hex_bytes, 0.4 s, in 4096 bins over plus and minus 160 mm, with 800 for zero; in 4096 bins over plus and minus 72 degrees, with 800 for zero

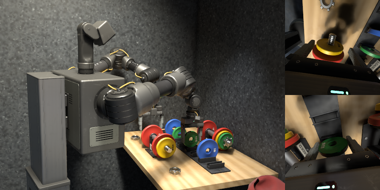R 267 517 1528, 0 100 0, -94 0 -34, 86. L 56 481 1621, 0 100 0, 94 0 34, 110. Base. Camera 1436, 0 18 98, 100 -2 0

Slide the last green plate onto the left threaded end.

B9BA8A6A58008008004EF809CD06CF800800800000800800800
